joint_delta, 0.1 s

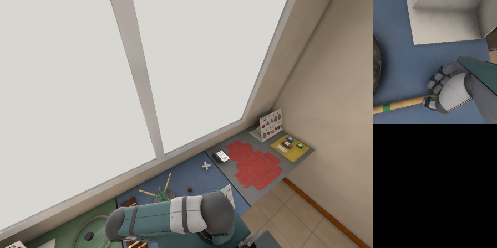R joints -64 99 104 -23 -157, 196 214 26, 46 39 -80, -61 -52 -60, 18, tips 16 30 124, 24 64 125, 7 64 126. Torso joints 967. Base. Camera 13 133 1166, 65 -35 -67, -48 -88 0

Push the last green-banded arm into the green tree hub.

R489497491507537501t500500500i500499501m500500500 B500500500
